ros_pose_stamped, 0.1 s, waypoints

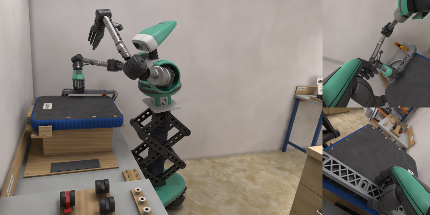R 495 -191 295, -5 -5 -100, -1 100 -5, 34, tips 15 21 125, 21 70 125, 5 70 125, -13 70 121, -28 67 109. L 441 45 615, 31 -20 -93, 22 97 -14, 57, tips 15 -11 124, 21 -83 125, 4 -82 125, -12 -83 122, -28 -85 109. Base. Camera 612 1533 739, -37 -88 -30, -93 35 10
right_pose: {position: {x: 0.4953, y: -0.1905, z: 0.2951}, orientation: {x: 0.006, y: -0.999, z: 0.023, w: 0.027}}
right_gripper: {position: 0.0343}
right_thumb: {thumb_x: 0.0151, thumb_y: 0.0207, thumb_z: 0.1245}
right_index: {index_x: 0.0207, index_y: 0.0697, index_z: 0.1255}
right_middle: {middle_x: 0.0045, middle_y: 0.0704, middle_z: 0.1248}
right_ring: {ring_x: -0.0126, ring_y: 0.0701, ring_z: 0.1209}
right_little: {little_x: -0.0279, little_y: 0.0669, little_z: 0.1090}
left_pose: {position: {x: 0.4414, y: 0.0451, z: 0.6149}, orientation: {x: 0.096, y: 0.977, z: -0.088, w: 0.167}}
left_gripper: {position: 0.0565}
left_thumb: {thumb_x: 0.0153, thumb_y: -0.0107, thumb_z: 0.1241}
left_index: {index_x: 0.0210, index_y: -0.0826, index_z: 0.1253}
left_middle: {middle_x: 0.0042, middle_y: -0.0819, middle_z: 0.1250}
left_ring: {ring_x: -0.0125, ring_y: -0.0829, ring_z: 0.1218}
left_little: {little_x: -0.0279, little_y: -0.0850, little_z: 0.1088}
base: {forward: 0.0000, left: 0.0000, turn_left: 0.000}

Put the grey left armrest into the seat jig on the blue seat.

right_pose: {position: {x: 0.4956, y: -0.1873, z: 0.2856}, orientation: {x: 0.006, y: -0.999, z: 0.028, w: 0.028}}
right_gripper: {position: 0.0197}
right_thumb: {thumb_x: 0.0163, thumb_y: 0.0545, thumb_z: 0.1134}
right_index: {index_x: 0.0202, index_y: 0.0520, index_z: 0.1203}
right_middle: {middle_x: 0.0049, middle_y: 0.0641, middle_z: 0.1233}
right_ring: {ring_x: -0.0124, ring_y: 0.0657, ring_z: 0.1206}
right_little: {little_x: -0.0277, little_y: 0.0685, little_z: 0.1089}
left_pose: {position: {x: 0.4410, y: 0.0452, z: 0.6149}, orientation: {x: 0.095, y: 0.977, z: -0.086, w: 0.168}}
left_gripper: {position: 0.0572}
left_thumb: {thumb_x: 0.0152, thumb_y: -0.0108, thumb_z: 0.1241}
left_index: {index_x: 0.0208, index_y: -0.0834, index_z: 0.1243}
left_middle: {middle_x: 0.0042, middle_y: -0.0819, middle_z: 0.1249}
left_ring: {ring_x: -0.0124, ring_y: -0.0831, ring_z: 0.1218}
left_little: {little_x: -0.0284, little_y: -0.0851, little_z: 0.1096}
base: {forward: -0.0002, left: -0.0002, turn_left: 0.000}
